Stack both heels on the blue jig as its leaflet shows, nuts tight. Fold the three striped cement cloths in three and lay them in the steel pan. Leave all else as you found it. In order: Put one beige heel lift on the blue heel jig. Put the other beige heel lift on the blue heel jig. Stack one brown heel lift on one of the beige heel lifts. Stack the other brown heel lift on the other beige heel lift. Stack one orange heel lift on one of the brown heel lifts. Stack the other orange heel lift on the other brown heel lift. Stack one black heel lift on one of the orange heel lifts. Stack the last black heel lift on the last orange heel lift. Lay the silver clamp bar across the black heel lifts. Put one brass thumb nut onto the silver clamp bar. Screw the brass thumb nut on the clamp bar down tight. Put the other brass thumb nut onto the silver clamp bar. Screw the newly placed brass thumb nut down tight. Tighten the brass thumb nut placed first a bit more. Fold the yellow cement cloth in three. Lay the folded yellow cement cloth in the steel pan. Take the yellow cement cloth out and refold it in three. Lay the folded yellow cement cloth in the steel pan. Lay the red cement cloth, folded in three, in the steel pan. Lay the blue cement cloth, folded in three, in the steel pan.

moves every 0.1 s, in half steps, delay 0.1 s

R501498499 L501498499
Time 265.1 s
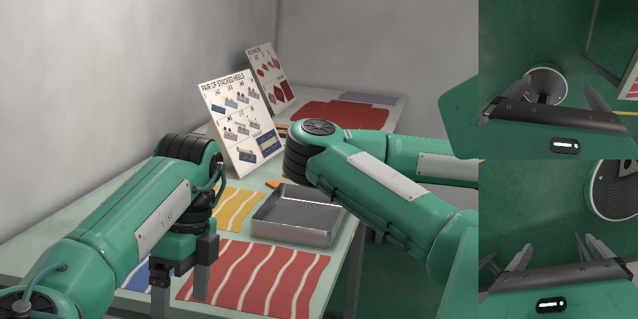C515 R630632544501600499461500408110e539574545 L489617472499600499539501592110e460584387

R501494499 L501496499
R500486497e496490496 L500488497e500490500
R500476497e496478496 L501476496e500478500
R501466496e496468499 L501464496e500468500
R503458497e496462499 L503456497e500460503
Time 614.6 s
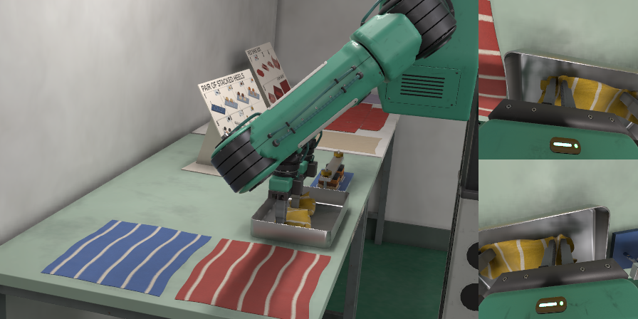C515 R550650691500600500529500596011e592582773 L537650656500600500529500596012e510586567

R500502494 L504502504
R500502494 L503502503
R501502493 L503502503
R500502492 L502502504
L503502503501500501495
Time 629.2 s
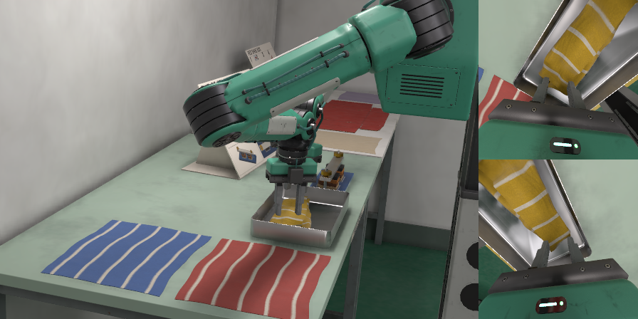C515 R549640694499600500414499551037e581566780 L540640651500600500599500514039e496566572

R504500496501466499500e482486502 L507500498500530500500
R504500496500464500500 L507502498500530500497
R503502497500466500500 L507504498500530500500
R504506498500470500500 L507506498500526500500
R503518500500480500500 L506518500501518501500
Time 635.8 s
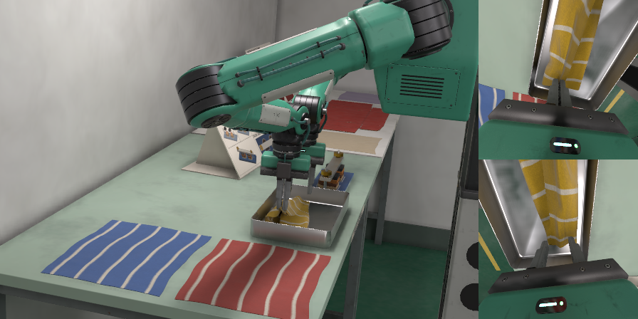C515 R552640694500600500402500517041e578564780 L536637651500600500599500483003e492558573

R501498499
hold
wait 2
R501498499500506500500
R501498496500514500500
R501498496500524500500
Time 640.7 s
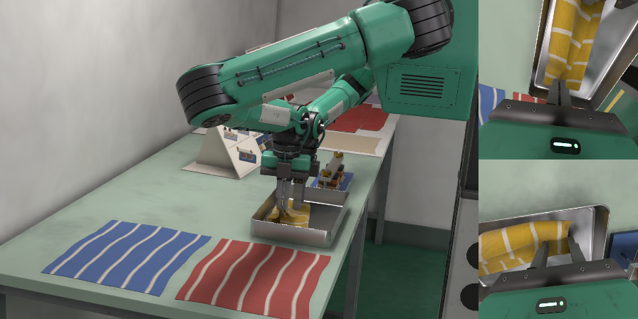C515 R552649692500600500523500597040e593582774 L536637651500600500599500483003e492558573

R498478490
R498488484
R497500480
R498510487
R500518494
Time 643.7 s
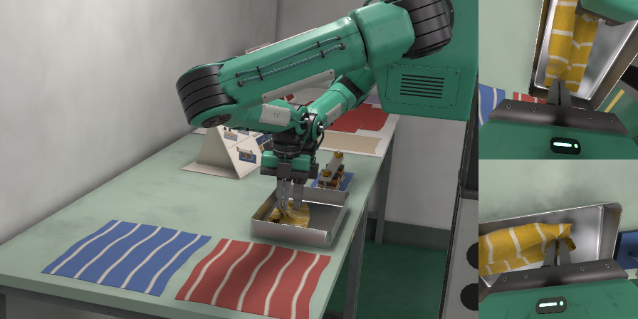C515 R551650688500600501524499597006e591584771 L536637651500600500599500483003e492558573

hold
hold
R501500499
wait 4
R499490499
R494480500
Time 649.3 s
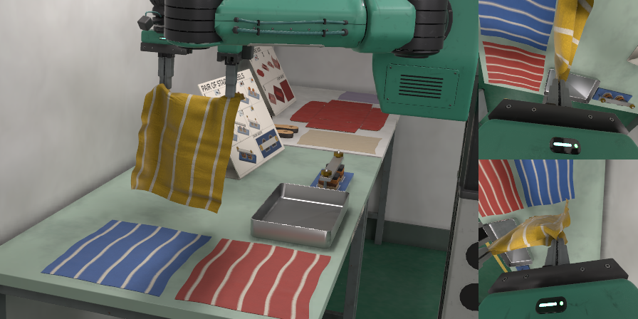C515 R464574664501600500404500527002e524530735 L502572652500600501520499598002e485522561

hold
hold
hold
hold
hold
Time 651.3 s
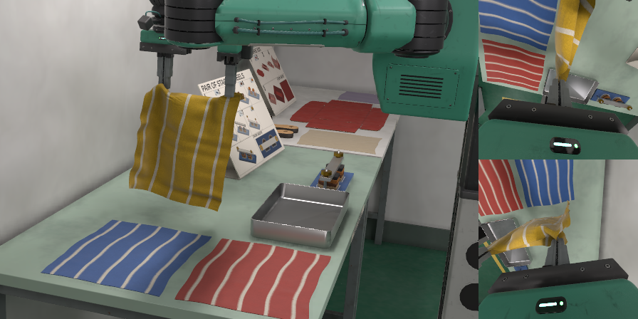C515 R464574664500600500403500526002e524530736 L502572652500600501518499598002e485522561

hold
hold
R506508508 L505510510
R508520518 L508522518
R511536532 L512536531
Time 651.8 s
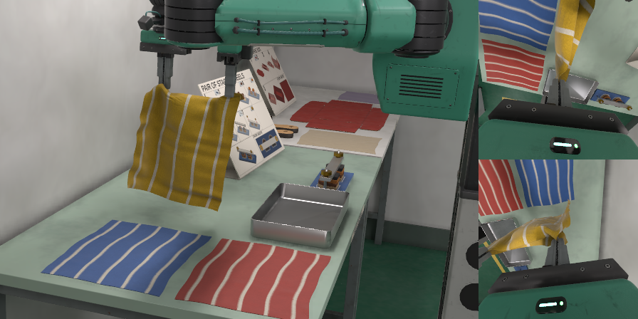C515 R464575664500600500403500526002e524531736 L502573652500600501518499598002e485522561

R515548542 L515546542
R517554552 L517554552
R519556556 L519556556500500500500
R520556557 L521556556
R520558555 L520558555
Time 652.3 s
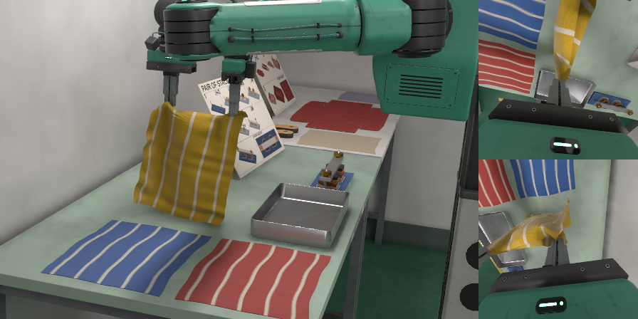C515 R467588676500600500403500526002e530537746 L505586664501600500518500598002e484530574

R519558556503500500500 L520558555
R519558556 L519558556
R520556557 L519556556
R519556556 L520556555
R519556556 L520556555
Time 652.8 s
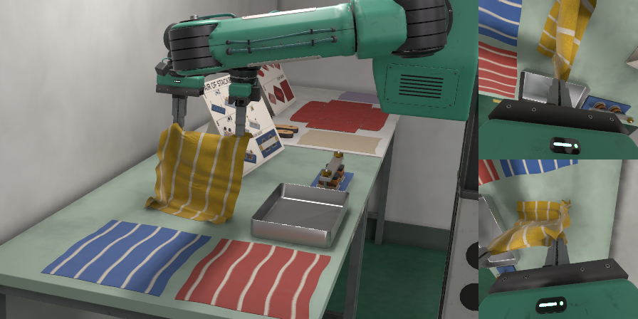C515 R472604691500600500403500526002e539545757 L510602679501600500518500598002e486539590

R519556556 L520556555
R519556556 L517556555
R519558556 L519558556
R517558555 L518556553
R518556553 L520556552
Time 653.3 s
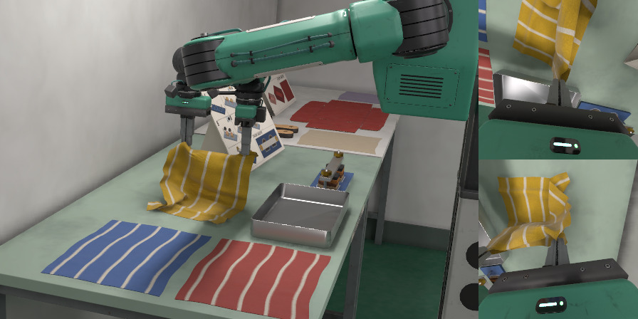C515 R477621708500600500403500525002e550552767 L515619696501600500518500598002e494550609

R518556553501500501500 L517556552
R517554552 L518554550
R517554552 L517554549
R518554550 L517554549
R517554549 L517552549
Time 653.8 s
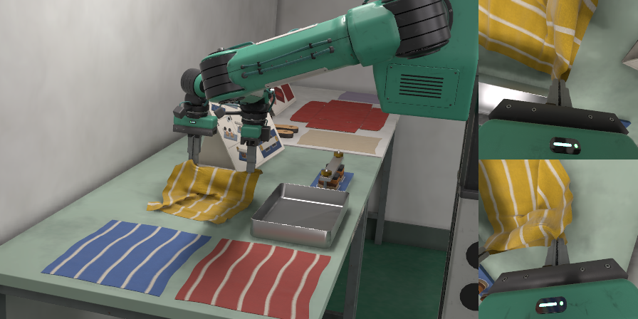C515 R482637723500600500403500525002e558556772 L519635711501600500518500598002e503558623

R515550548 L515550545501500501500
R514546541 L514546538
R512540531 L512540531
R509532522 L509530522
R505520515 L506522514
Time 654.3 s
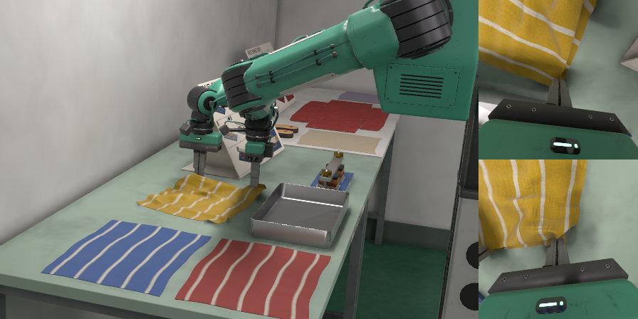C515 R485649733500600500403500525002e563560773 L523647721501600500518500598002e513563633

R504508507 L503510506
hold
R501498499
L501498499
hold
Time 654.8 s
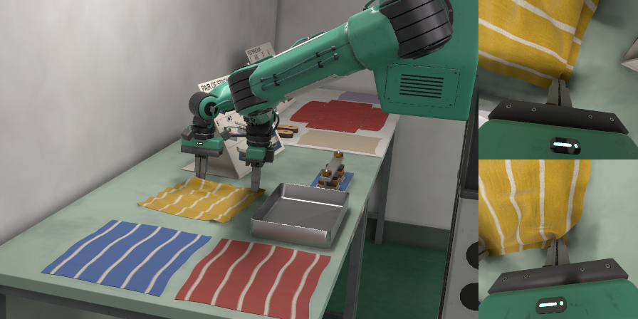C515 R486652735500600500403500525002e564561773 L523650723500600501518499598002e515565635

hold
hold
R501496496
R500496494
hold
hold
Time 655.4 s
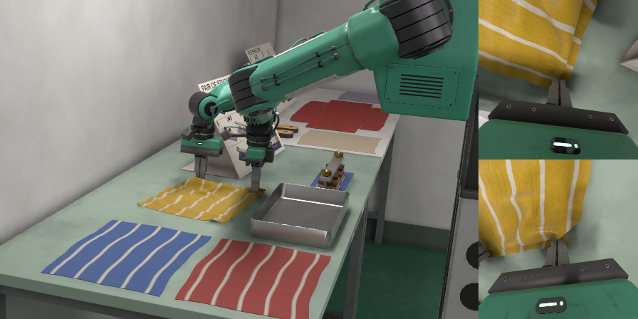C515 R485652735500600500403500525002e563561773 L523650724500600501518499598002e515565635

hold
R501500499
R501504499500500500510
R500504497500500500506
R497502500500500500509
R494500500
R492500500501500501513
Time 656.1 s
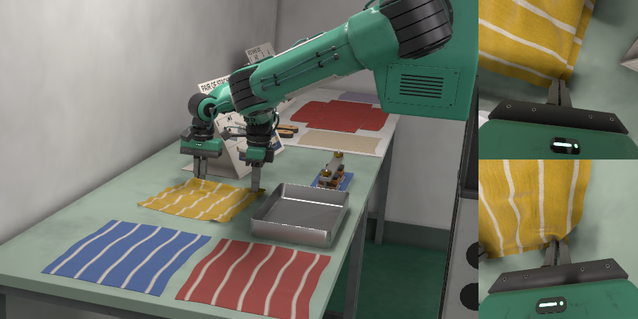C515 R485653735500600500403500525016e563561772 L523650724500600501518499598002e515565635

R492500500
R492500500500500500510
R490498502
R490498502500500500506
R493498502
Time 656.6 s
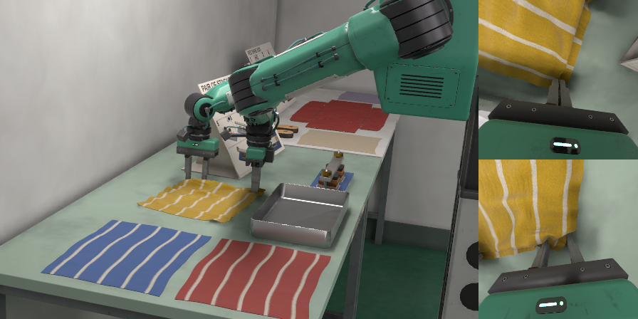C515 R482653736500600500403500525043e561561771 L523650724500600501518499598002e516565635

R496496499
R497484500
R497470500
R497468497500508500500
R497474497500518500500
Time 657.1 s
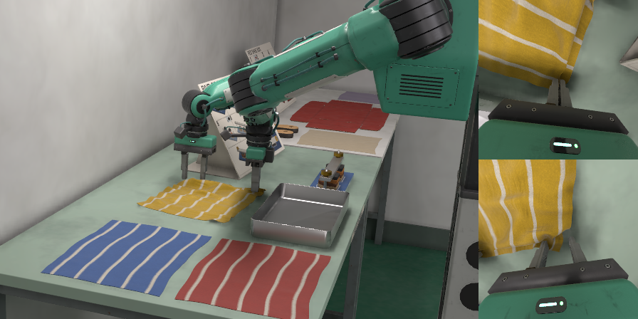C515 R480649736500600500403500526043e560560772 L523650724500600500518499598002e515565635

R499484499500526500500
R499490499500532500500
R500494497500534500500
R498494496500534500500
R500496497500534500500
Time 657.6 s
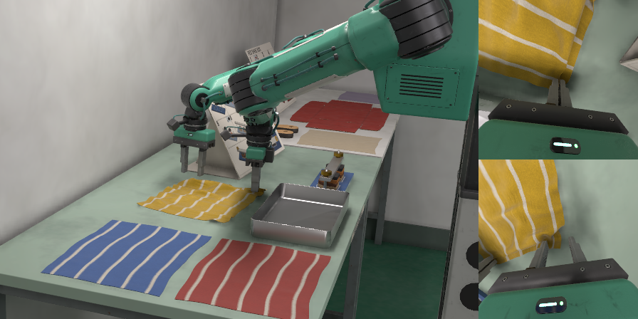C515 R480647736500600500412500548043e561559772 L523650724500600501518499598002e515565635

R500496497500536500500
R500494497500536500500
R497494497500534500500
R497494497500534500500
R500496497500534500500
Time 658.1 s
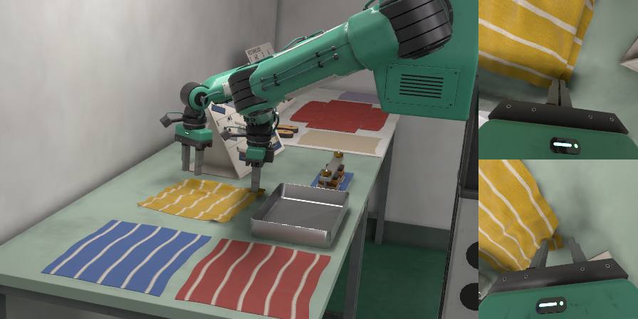C515 R479646736500600500432500574043e561561771 L523650724500600501518499598002e515565635

R500496497501534501500
R500496497500534500500
R498498496500536500500
R500500497500536500500
R500500497500534500500
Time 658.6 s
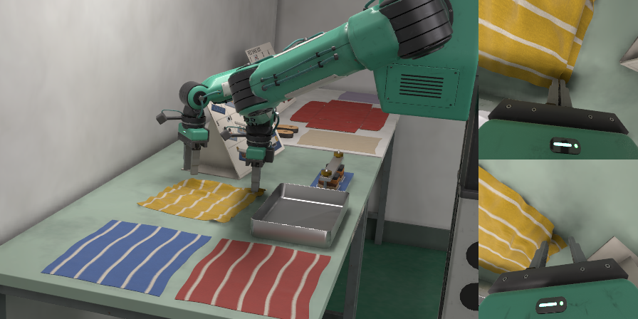C515 R478645736500600500460500591043e561562771 L523650724500600501518499598002e515565635

R499498499500534500500
R498498496500534500500
R498500496500534500500
R498502496500534500500
R500500497500534500500
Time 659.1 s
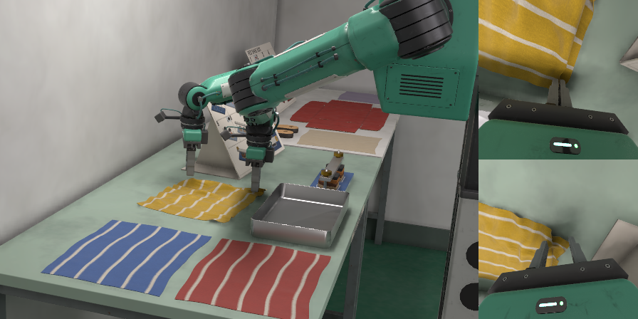C515 R478646736500600500491500600043e561563770 L523650724500600501518499598002e515565635

R500500497500536500500
R500500497500534500500
R500500497500530500500
R499498499500526500500
R499498499501516501500
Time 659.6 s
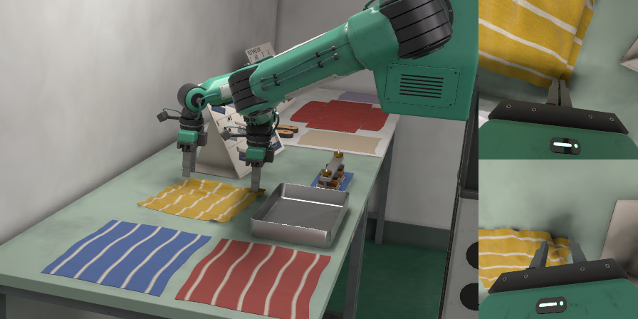C515 R477647735500600500522500598043e561565769 L523650724500600501518499598002e515565635

hold
hold
hold
L501500499
L501502499500500500510
L503502497500500500506
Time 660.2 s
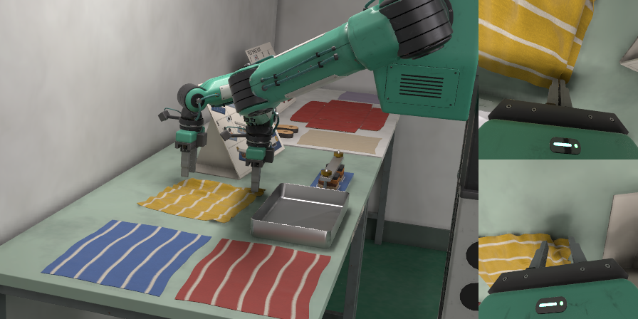C515 R477647735500600500529500596043e561565768 L523651724500600500518500598002e516565636

L503500497500500500513
L501500499
hold
hold
L501496499500500500510
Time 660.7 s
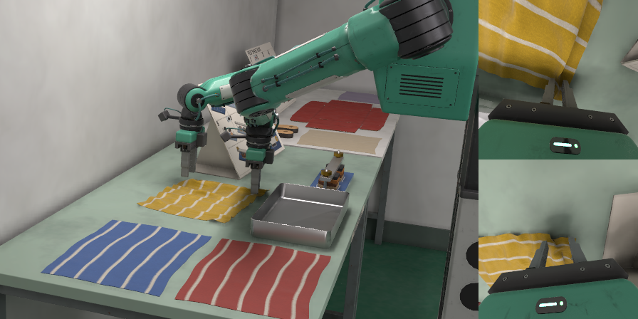C515 R477647735500600500529500596043e561565768 L523651724501600500518500598015e516565636

hold
L501498499501500501509
L501498499
L501496499500500500500
L501482496
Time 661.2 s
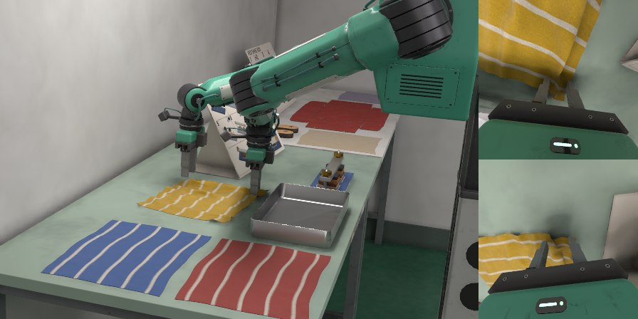C515 R477647735500600500529500596043e561565768 L523651724500600500518500598034e516565636

L501468493
L494458483
L488454472500502500495
L475464451500506500500
L466480434500508500496
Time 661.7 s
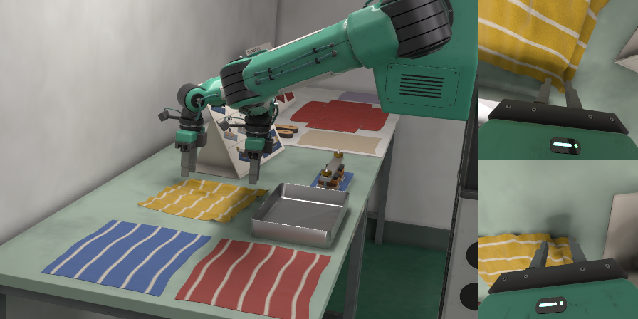C515 R477647735500600500529500596043e561565768 L521642718500600501520499598029e508560629

L460488423500508500500
L460488423500508500496
L460490426499508499500
L456490428499506499500e470494433
L443494441500506500500
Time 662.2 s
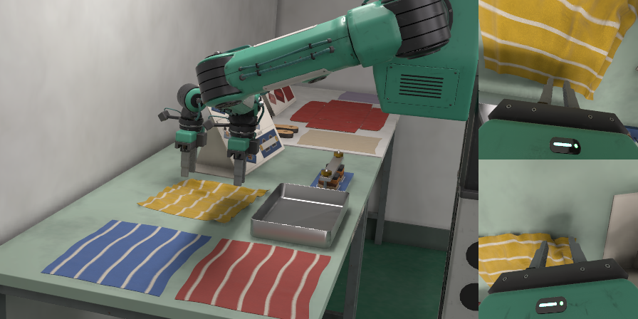C515 R477647735500600500529500596043e561565769 L510639701500600501527499596021e498557614

R503498497500500500497 L429500455500504500497
R504498498 L417506468
R507498501500500500491 L410508478
R511498503 L408508481
R516498501500500500492 L409506480501500501497
